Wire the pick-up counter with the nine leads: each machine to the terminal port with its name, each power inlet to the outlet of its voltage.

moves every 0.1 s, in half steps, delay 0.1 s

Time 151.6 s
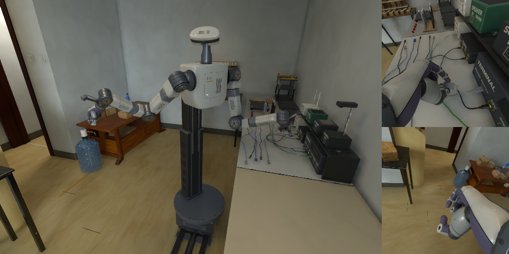C523 R350615518476594477431500572011t517528606i517566608m507543574r490540566l479539559e428612565 L677653561550587494488500401001t511464622i522441624m506455563r490457556l478458551e586637585

L478532400500516500500t512478490e507492472
L484536401498514502500t512479491i498522490e518490470
L497544407498510500500t511486495i496514494e530486465
L515554415500506500500t499497500i497501500e534480454
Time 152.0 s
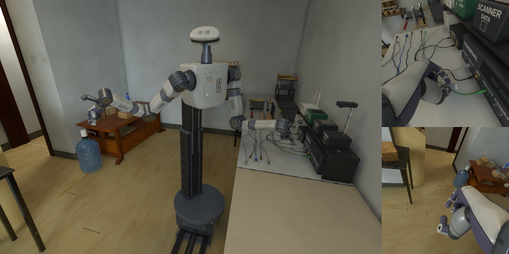C523 R350615518476594477431500572011t517528606i517566608m507543574r490540566l479539559e428612565 L673661538548587489476500403000t517458620i519448621m506455563r490457556l478458551e590635578

L529562425t499493498i500505498e533472444
L533554442t498505503i499493504m500501512r500503510l501503509
L520530469
Li499496503
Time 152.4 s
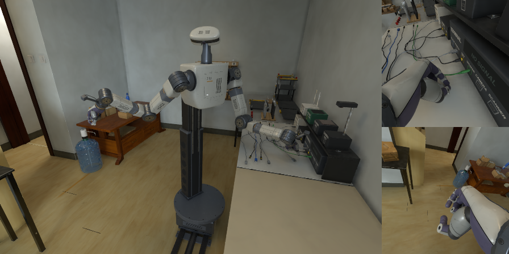C523 R350615518476594477431500572011t517528606i517566608m507543574r490540566l479539559e428611565 L678671525548587488475501403000t515458622i517446623m506456565r490458558l478459552e595630570

Lt500495499i500504498m500500502l500500502
L500498502t502483494i503517493m500500497r500499498l500499498
Lt500502501i500500501m499500500r500499500l500499500
Li499496502m500500501r500500501l500500501
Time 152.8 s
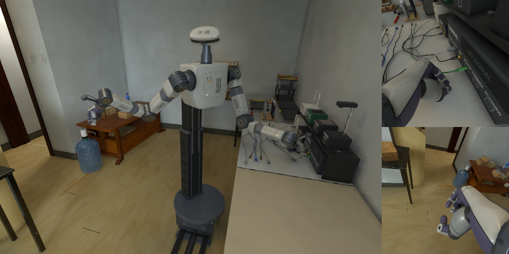C523 R350615518476594477431500572011t517528606i517566608m507543574r490540566l479539559e428612565 L678672524548587488474501403000t515458622i517447623m506457573r490460565l479461559e596630568

L494498501t500516502i498486502
L485494505
L473488508i499491500
L464484512500502500500e488516531
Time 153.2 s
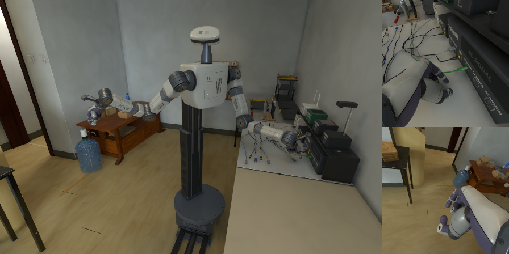C523 R350615518476594477431500572011t517528606i517566608m507543574r490540566l479539559e428612565 L677672524548587488474501403009t515470625i516436626m506457574r490460566l478461560e595630569

L464484514500508500500e491520545
L475492517500518500500e489520555
L487498517500530500500
L495502517500536500500e496518570
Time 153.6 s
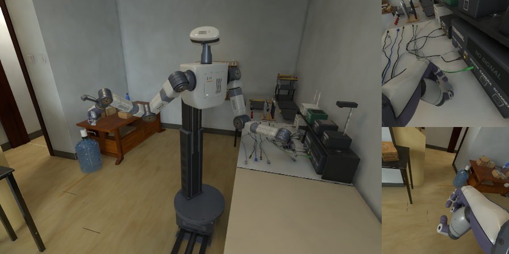C523 R350615518476594477431500572011t517528606i517566608m507543574r490540566l479539559e428612565 L671669526548587485469500405014t515474625i515432625m506457574r490460566l478461560e593634577

L499504516500538500500e519512582
L501504516500540500500e535504591
L501504516500540500500e530500586
L501504516500540500500
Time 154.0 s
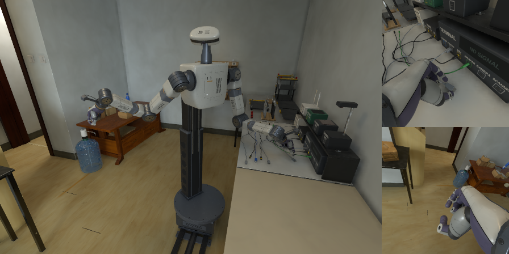C523 R350615518476594477431500572011t517528606i517566608m507543574r490540566l479539559e428612565 L670670529542587473445501417014t515474625i515432625m506457574r490460566l478461560e595636593

L501504514498540500500
L501504514498540500500
L503504516500540500500
L503504516500540500500
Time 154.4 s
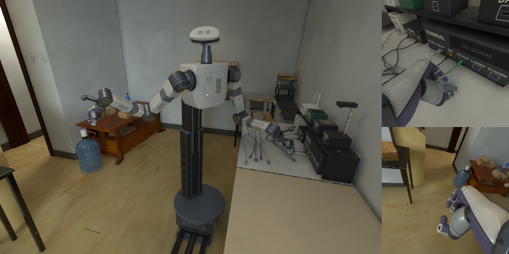C523 R350615518476594477431500572011t517528606i517566608m507543574r490540566l479539559e428612565 L670671532532587462423500436014t515474625i515432625m506457574r490460566l478461560e598636608

L503504516500540500500e527476572
L503504516500540500500
L503504516500540500500
L503504516498538502500
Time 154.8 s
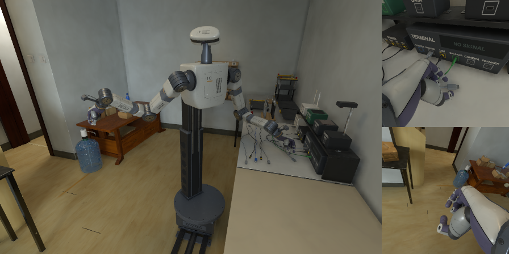C523 R350615518476594477431500572011t517528606i517566608m507543574r490540566l479539559e428611565 L670671535521587455408501460014t515474625i515432625m506457574r490460566l478461560e603631623

L502502512498534502500
L502502508500526500500
L501502506500518500500
hold
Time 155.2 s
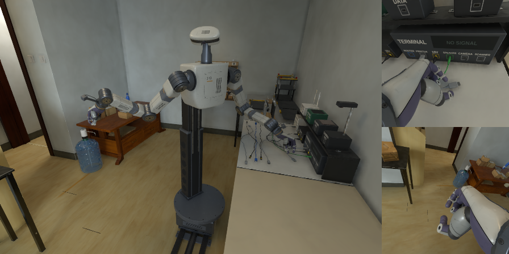C523 R350615518476594477431500572011t517528606i517566608m507543574r490540566l479539559e428611565 L670672537509587451402500483014t515474625i515432625m506457574r490460566l478461560e608625633

hold
hold
L509512494
L518524490500502500500
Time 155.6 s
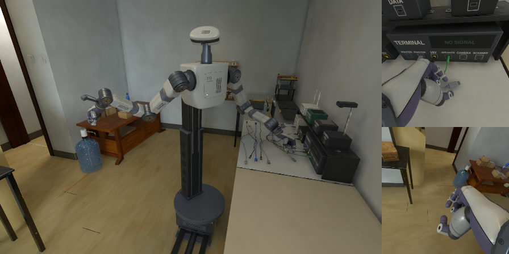C523 R350615518476594477431500572011t517528606i517566608m507543574r490540566l479539559e428611565 L670672537507587451401500486014t515474625i515432625m506457574r490460566l478461560e609624635

L526536487500504498500e514502481
L528538486500506498500e516502478
L518534490e507504482
L507524494
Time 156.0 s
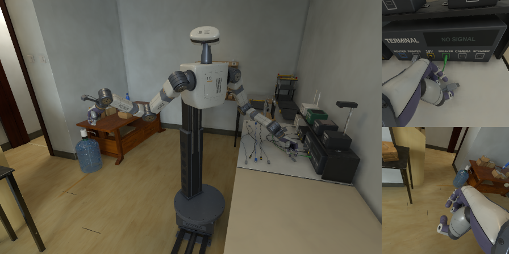C523 R350615518476594477431500572011t517528606i517566608m507543574r490540566l479539559e428612565 L674679535506587450401500489014t515474625i515432625m506457574r490460566l478461560e612624631

L500518500
L500514500
hold
hold
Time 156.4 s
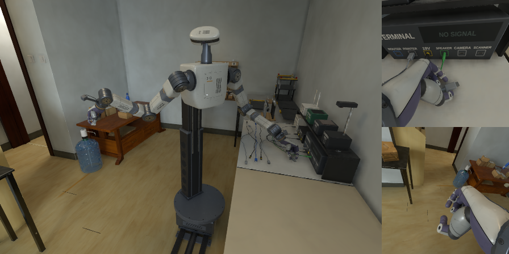C523 R350615518476594477431500572011t517528606i517566608m507543574r490540566l479539559e428611565 L675683534506587450401501489014t515474625i515432625m506457574r490460566l478461560e611625629

hold
Lt499501500
Lt499494500i500506500
Li500510500
Lt500494500i500505500
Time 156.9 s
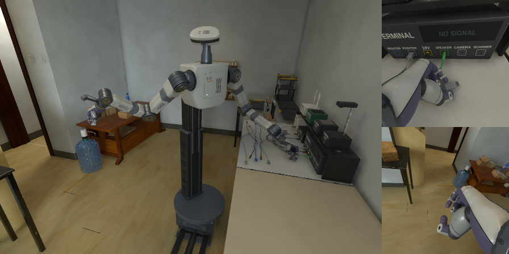C523 R350615518476594477431500572011t517528606i517566608m507543574r490540566l479539559e428612565 L675683534506587450401500489008t515470625i515437626m506457574r490460566l478461560e611626629

Lt500494500i501505500
Lt500492498i501508498
Lt502477492i504523491m500500497r500500498l501500498
Lt504465483i507535482r500500497
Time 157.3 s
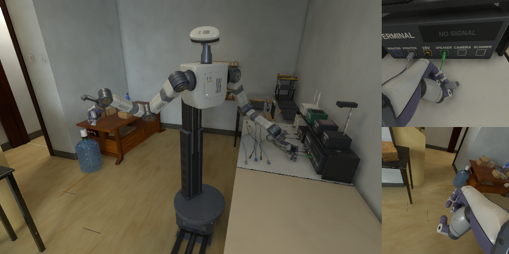C523 R350615518476594477431500572011t517528606i517566608m507543574r490540566l479539559e428612565 L675683534506587450401500489004t515468625i516440626m506457574r490460566l478461560e611626629

Lt502473489i505528488m500500497r500500497l501499497
Lt501482494i503520493m500500497r500500497
L500498500t501483494i503519493m500500497r500500497l501500497
L500494500t501484495i503518494m500500497r500500497l500500498
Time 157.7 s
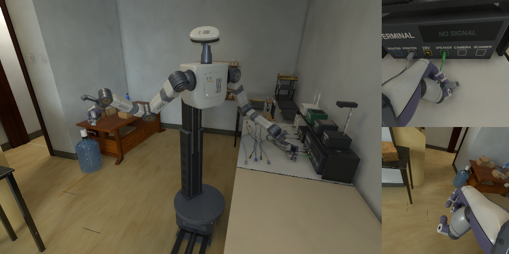C523 R350615518476594477431500572011t517528606i517566608m507543574r490540566l479539559e428612565 L675683534506587450401501489003t515467625i515441626m507456570r490460562l479460557e611626629

L500484500t501486496i503515495m500500497r500500497l500500498
L500474500t501488497i502513496m500500497r500499497l500500498
L500466500t501490497i502511496m500500497l500499498
L500466500t501491497i501510497m500500497r500499498l500499498
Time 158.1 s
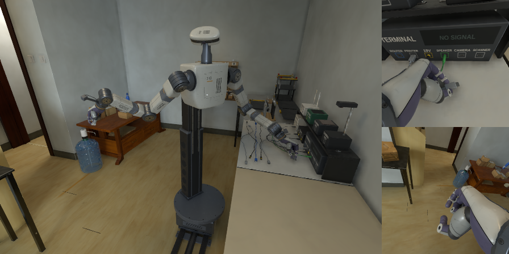C523 R350615518476594477431500572011t517528606i517566608m507543574r490540566l479539559e428612565 L675678534506587450401501489004t515468625i516441626m507456566r490459558l479460553e612625630

L500476500t500492498i501508498m500499499r500498499
Lt501491498i501509498r500499500l500499500
Lt501489497i502511496
Lt501490498i502510497
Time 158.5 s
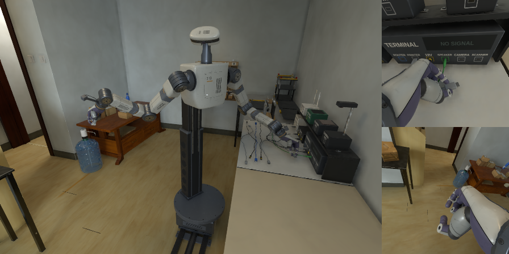C523 R350615518476594477431500572011t517528606i517566608m507543574r490540566l479539559e428612565 L675675534506587450401500489005t515468625i515441627m507455565r490458558l478459552e613624631

Lt501492498i501508497
L500510500i501508498m500501501r499500501l501501501
L500528500m500501502
L500538500r500500501
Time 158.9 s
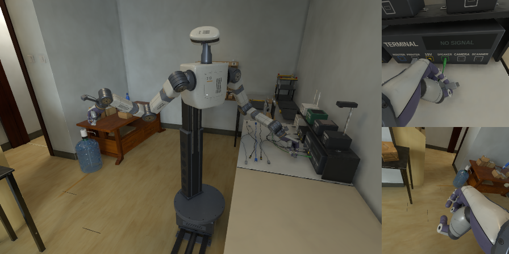C523 R350615518476594477431500572011t517528606i517566608m507543574r490540566l479539559e428612565 L675678534506587450401500489005t515468625i516440626m507456566r490458559l479459553e612625630

L500532500t501493498i501508498r500500501l500500501e496506493
L500522500m500500501
L500512500r500500501
L500506500
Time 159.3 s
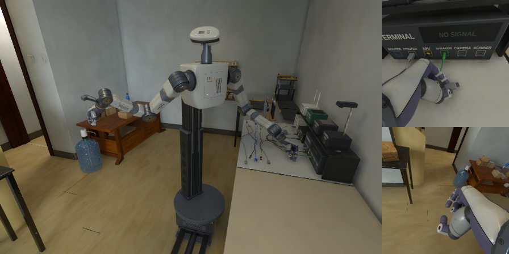C523 R350615518476594477431500572011t517528606i517566608m507543574r490540566l479539559e428612565 L675683534506587450401501489005t515468625i516441627m507456567r490458560l478459554e611626629

L500502500
hold
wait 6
L500498500
L500494500
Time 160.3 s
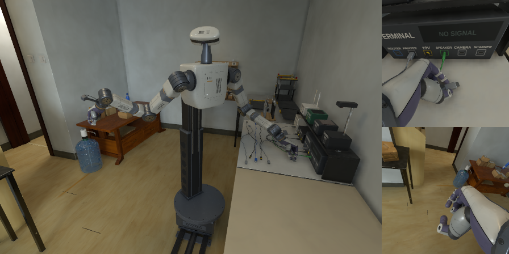C523 R350615518476594477431500572011t517528606i517566608m507543574r490540566l479539559e428612565 L675683534506587450401501489005t515468625i516441626m507456568r490458560l478459554e611626629

L500484500
L500474500
L500468500
L500466500
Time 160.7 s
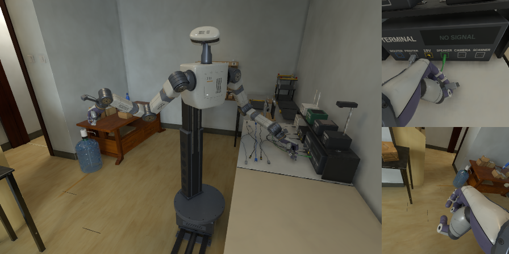C523 R350615518476594477431500572011t517528606i517566608m507543574r490540566l479539559e428612565 L675679534506587450401501489005t515468625i516441627m507456568r490458560l478459554e611625630

L500476500
hold
hold
hold
L500518500
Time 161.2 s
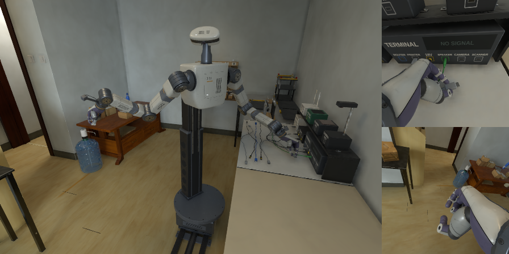C523 R350615518476594477431500572011t517528606i517566608m507543574r490540566l479539559e428612565 L675675534506587450401500489005t515468625i516441627m507456568r490458560l478459554e613624631

L500534500
L500538500
L500526500e498504492
L500518500
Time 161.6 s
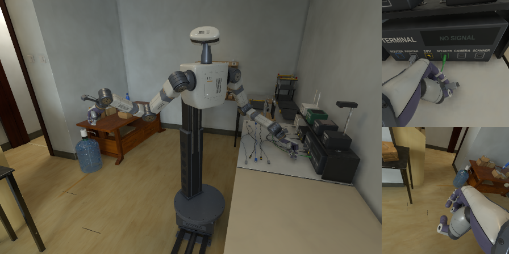C523 R350615518476594477431500572011t517528606i517566608m507543574r490540566l479539559e428612565 L675681534506587450401500489005t515468625i516441627m507456568r490458560l478459554e611625629

L502510500t500494499i501506498
Lt500498500i500502500
Lt500501500i500499500
Lt500503500i499497500
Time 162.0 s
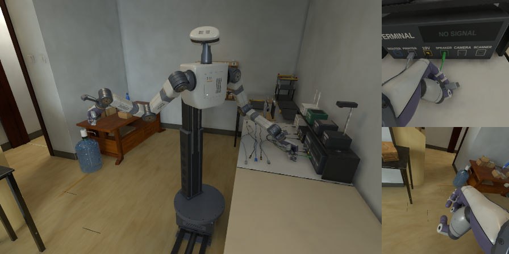C523 R350615518476594477431500572011t517528606i517566608m507543574r490540566l479539559e428612565 L675683534506587450401501489006t515469625i515440627m507456568r490458560l478459554e611626629

L500502500t500505499i499495499
Lt500505499i499493499m500500502r500500502l500500502
Li500496499r500502503
Li500499500m499499503r500501505
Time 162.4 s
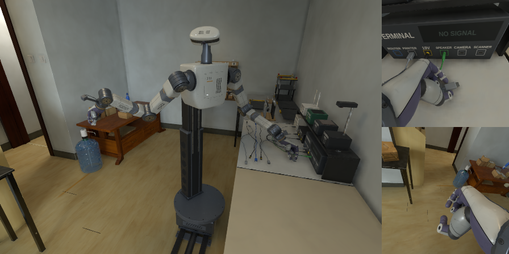C523 R350615518476594477431500572011t517528606i517566608m507543574r490540566l479539559e428612565 L675683534506587450401500489013t515473624i515435626m507456569r490459561l478459555e611626629

Lt501495500i501506500m499500505r500501504l501501504
Lt500491500
Lt500492500i500507499
Lt500496500i500504500
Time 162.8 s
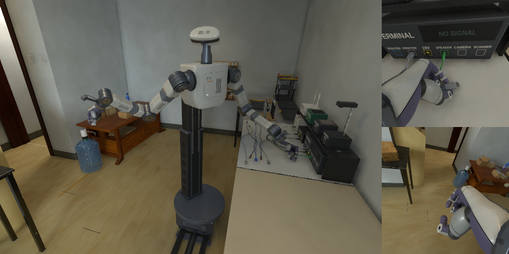C523 R350615518476594477431500572011t517528606i517566608m507543574r490540566l479539559e428612565 L675683534506587450401500489006t515469624i516439626m506456574r490460566l479460559e611626629

Lt500493498i501510497
Lt502477491i504525490m500500497r500500498l500500498
Lt504465484i507535482r500500497
Lt503473489i503528487m500500497l501500497
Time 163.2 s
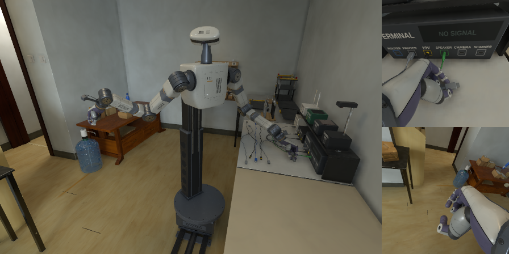C523 R350615518476594477431500572011t517528606i517566608m507543574r490540566l479539559e428612565 L675683534506587450401500489003t515467624i520442626m506456573r490460565l479460559e611626629

Lt503482494i498519492m500500497r500500497
Lm500500497r500500497l501499498
Lm500500497r500500497l500500498
Lt503482494i503519493m500500497r500500497l500500498
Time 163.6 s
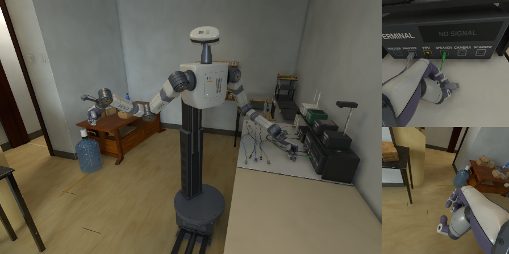C523 R350615518476594477431500572011t517528606i517566608m507543574r490540566l479539559e428612565 L675683534506587450401500489004t513467624i516441626m506456569r490460561l479460556e611626629

Lt503483495i503518494m500500497l500500498
Lm500500497r500499497l500499498
L500500500t503484495m500500497l500499498
L500496500t503485495i503516494m500500497l500499498
L500490500t502487496i502514495m500499498r499499499
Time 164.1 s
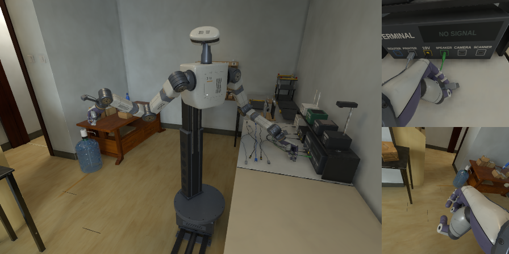C523 R350615518476594477431500572011t517528606i517566608m507543574r490540566l479539559e428612565 L675683534506587450401500489004t514468624i516442626m506456564r490459557l479459552e611626629

L500478500t502488497i502513496l500499499
L500470500t502488497i502512496r500499499
L500464500r500498499
L500472500t502489497i502511496
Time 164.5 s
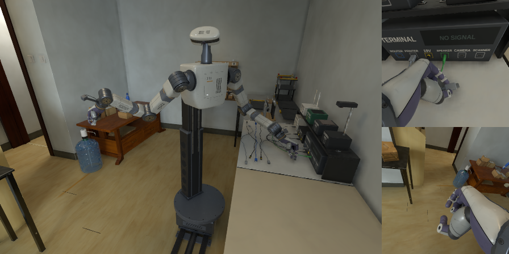C523 R350615518476594477431500572011t517528606i517566608m507543574r490540566l479539559e428612565 L675678534506587450401501489005t514468625i516442626m506455563r490458556l478458551e612624630

L500484500i502510497
hold
hold
Li501511496
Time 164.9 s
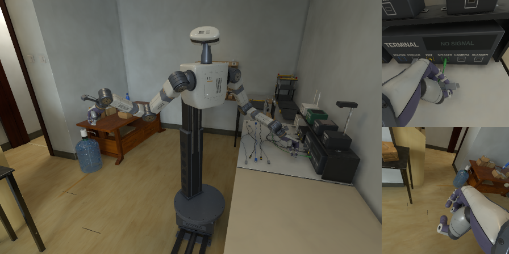C523 R350615518476594477431500572011t517528606i517566608m507543574r490540566l479539559e428612565 L675675534506587450401500489005t514468625i517441626m506455563r490457556l478458551e613624631

hold
L500504500
L500518500t502488497i502512496
L500534498t502486496i502514495
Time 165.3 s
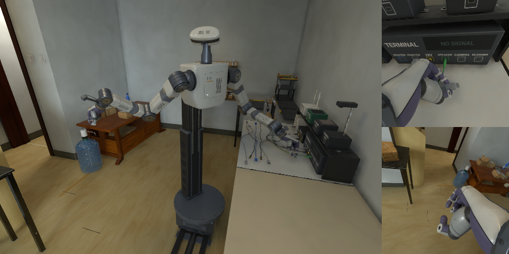C523 R350615518476594477431500572011t517528606i517566608m507543574r490540566l479539559e428612565 L675675534506587450401501489005t514468625i516442626m506455563r490457556l478458551e613624631

L500536500e496506491
L500526500
L500516500
L500510500t502489497i502511497
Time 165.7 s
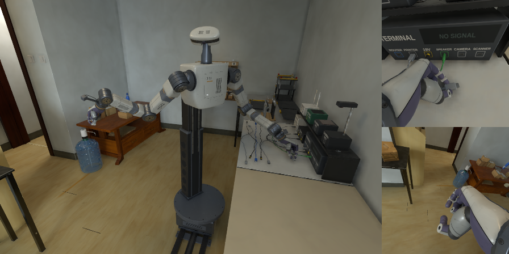C523 R350615518476594477431500572011t517528606i517566608m507543574r490540566l479539559e428612565 L675682534506587450401500489005t514468625i516442626m506455563r490457556l478458551e611625629

L500504500t501496499i501504499
Lt500501500i500499500
Lt500503500i499497500
Lt500505500i499495500
